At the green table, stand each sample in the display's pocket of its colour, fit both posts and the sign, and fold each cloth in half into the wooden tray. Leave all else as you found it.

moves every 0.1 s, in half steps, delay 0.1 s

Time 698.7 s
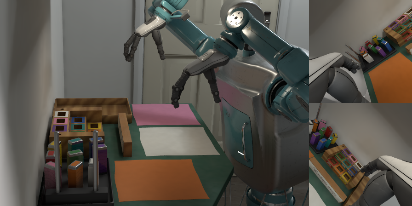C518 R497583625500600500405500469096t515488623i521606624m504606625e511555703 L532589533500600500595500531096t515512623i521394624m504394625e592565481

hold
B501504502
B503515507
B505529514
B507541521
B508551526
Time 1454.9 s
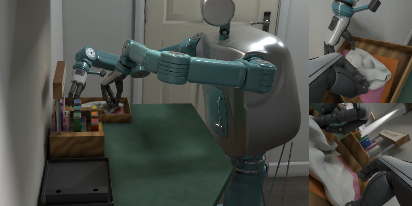C518 R429640664478592467503467406062t515508625i521585625m504585625e488622747 L469636658515599497596485477000t512460625i521453624m505451626e519582588

R500500500
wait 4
R499502502
R498504504
R498504504
R499504502
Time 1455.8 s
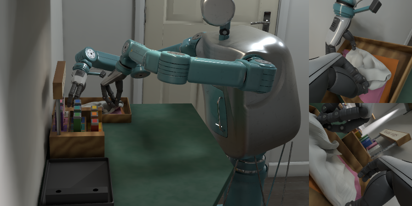C518 R429641665478592467503467406062t515508625i521585625m504585625e488622747 L469636658515599497596485477000t512460625i521453624m505451626e519582588

R501504503
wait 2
Rt501499499
hold
Rt501498499
Rt501498500
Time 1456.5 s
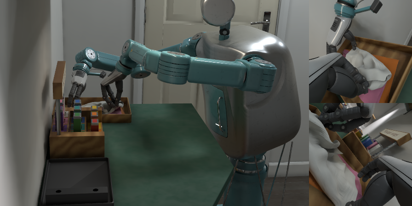C518 R429642665478592467503467406061t515509624i521585625m504585625e489623748 L469636658515599497596485477000t512460625i521453624m505451626e519582588

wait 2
R498500499 L498500499
L496498500
R496500500t501498501 L491496501
R493500501 L488492502
R491500501 L485490500
R491502501 L481488498
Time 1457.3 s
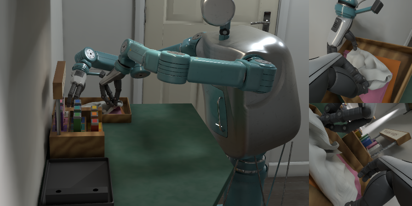C518 R428641665478592467503467406062t516508625i521585625m504585625e488622747 L467635658515599497596485477000t512460625i521453624m505451626e519582589

R489502500t499499500 L478488499
R489502500 L478488501
R487502501 L478488501
R487502501t499499499 L476486500499500502500
R488502502 L476486500
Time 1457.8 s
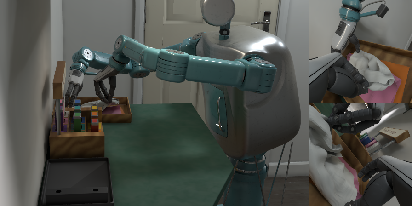C518 R426641665478592467502467406062t516508625i521585625m504585625e487622745 L462632658515599497596485477000t512460625i521453624m505451626e518581592

R489502500 L478486501
R489500500 L480488500
R489500500t499499500 L480490500
R491500501 L482490501
R493500501 L487492501
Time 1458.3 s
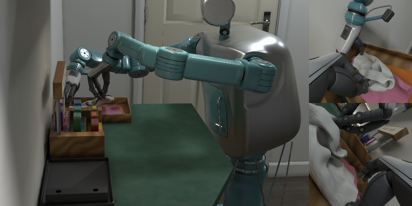C518 R423642665478592467503467406063t515508624i521585625m504585625e486621743 L456628658514599497596485477000t512460625i521453624m505451626e517581596

R496500500 L491494501
L494496499
R498502499
Rt500500501
Rt500501501
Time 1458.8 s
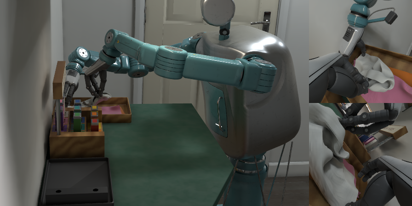C518 R422642665478592467503467406063t515507624i521585625m504585625e486620742 L454627658514599497596485477000t512460625i521453624m505451626e517580597

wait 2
R500502500 L502502501
L504504502500502500500
L507506499
Rt501500499 L512508498500502500500e501494494
L515508500500504500500
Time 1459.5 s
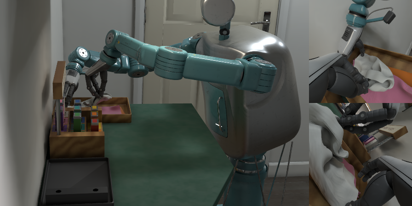C518 R422642665478592467503467406062t514508625i521585625m504585625e486620742 L455627659514599497596486476000t512460625i521453624m505451626e517581597

L517508501
L518510499500504500500
L518512499499504497500
R500500500 L518512499501504498500
L517510501500504500500
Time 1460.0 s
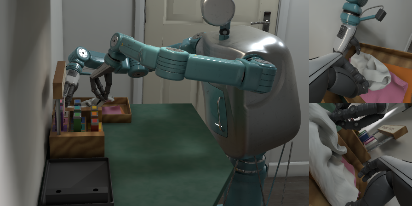C518 R422642665478592467503467406062t515508624i521585625m504585625e486620742 L459630658514599496595485473000t512460625i521453624m505451626e518580593

L515508500500504500500
L513508499
Rt501499501 L509506499500502500500
L506504501
hold
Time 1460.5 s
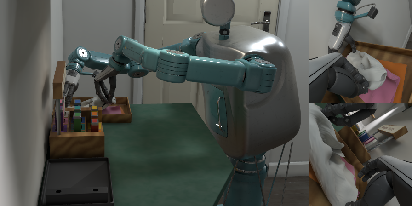C518 R422642665478592467503467406062t515508624i521585625m504585625e486620742 L463632658514599496594485470000t512460625i521453624m505451626e518581591

hold
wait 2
L503500499
L504500500
Rt501499499 L507502499
L510504498
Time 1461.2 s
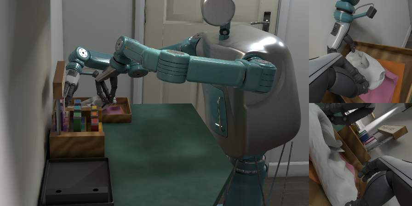C518 R422642665478592467503467406062t515509625i521585625m504585625e486620742 L464632658514599496594485470000t512460625i521453624m505451626e518582590

Rt500498499 L512504497
Rt500498500 L512504497
L510502498
L507502499
L505502498
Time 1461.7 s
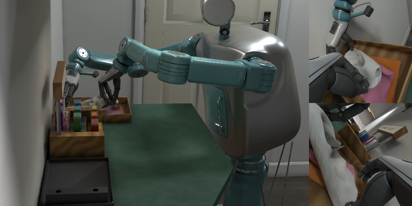C518 R422642665478592467503467406062t516508624i521585625m504585625e486620742 L467633658514599496594485470000t512460625i521453624m505451627e519582588

L504502500
hold
hold
L500500500
Rt499499500
hold
Rt499499501
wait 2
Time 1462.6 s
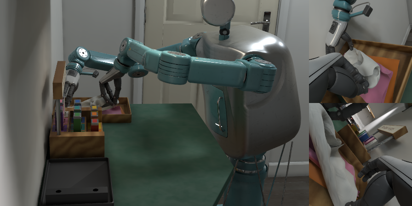C518 R422642665478592467502467406062t515508624i521585625m504585625e486620742 L467634658514599496594485470000t512460625i521453624m505451627e519582588

L500502500499500497500
L500504500
Rt499499499 L499506502498498495500
L497508501497496492500
Rt499498499 L497510501496496489500
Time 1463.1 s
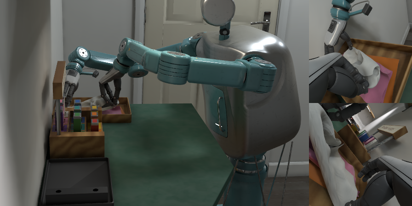C518 R422641665478592467502467406062t515508625i521585625m504585625e486620742 L467634658516599495594483470000t512460625i521453624m505451627e519582589

L497510501497496488500
L499510502497496488500
L499510502498496490500
L499510502498496490500
L497510501497496492500
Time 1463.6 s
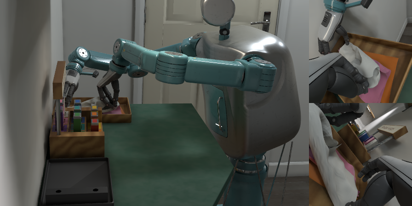C518 R422642665478592467502467406062t515508624i521585625m504585625e486620742 L467637658526596493593473475000t512460625i521453624m505450627e517583593

L497506501498498495500
L499504502498498495500
hold
hold
hold
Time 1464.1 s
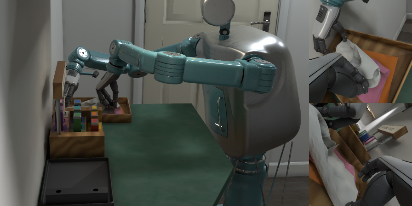C518 R422642665478592467502467406063t515508624i521585625m504585625e486620742 L467638658532595492592467477000t512459625i521453624m505450627e516584596

Rt500499501
L498502499
L498508499
L496512498
Rt500499500 L490512498501500503500
L484510497502500505500
Rt500499499 L480506496501500507500
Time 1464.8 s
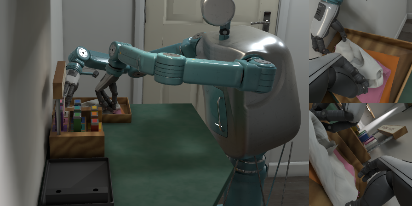C518 R422642665478592467502467406062t515508625i521585625m504585625e486620742 L466640658531595492592468477000t512459625i521453624m505450627e516585596

L479504498502500510500e501496498
L477502497502500510500
L480502496502500510500
L482504497502500510500
L484504497503500508500
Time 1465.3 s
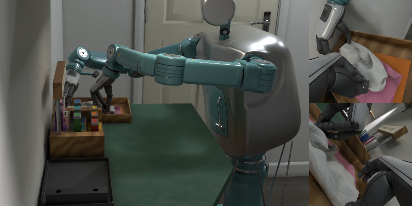C518 R422642665478592467503467406062t515508624i521585625m504585625e486620742 L460641657523597494594476477000t512460625i521454624m505450627e516586596

L486504498502500505500
L490502498500500504500
L494502499
hold
hold
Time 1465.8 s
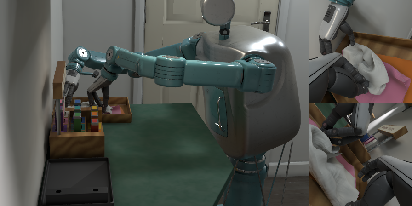C518 R422642665478592467503467406063t515508624i521585625m504585625e486620742 L457642657519598495595481476000t512460625i521454624m505450627e516587595

hold
Rt501500501 L502500501501500503500t506475489i498513493m500510494
L504500500t504489495i500499499m499500497
L504500500500500504500t503506499i500486501m498489498
L504500502502500505500t503513500i500482501m498486499
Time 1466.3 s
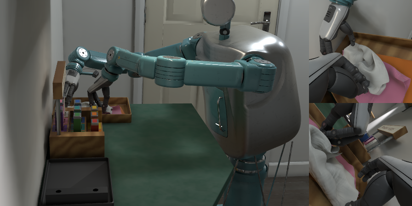C518 R422642665478592467503467406062t515508625i521585625m504585625e486620742 L457642657517598496596482476000t512459624i522452624m505448626e517587594

L504500500502500505500t504515501i499482501m499486500
L503500499500500504500t501510501i500490501m500493501
Lt500503500i500497500m500498500
Rt500500499 Li500501500
L501496498502500501500
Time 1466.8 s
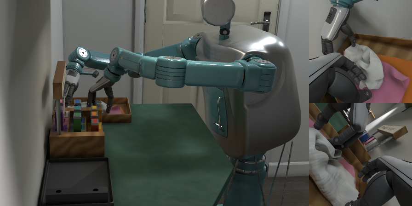C518 R422642665478592467503467406062t515508625i521585625m504585625e486620742 L458642657513599497596486476024t515472624i521434625m504434625e517587592

L503490499501500503500
L504482495501500507500
Rt501500500 L507476494502500510500
L508472492502500510500
L508472492502500510500
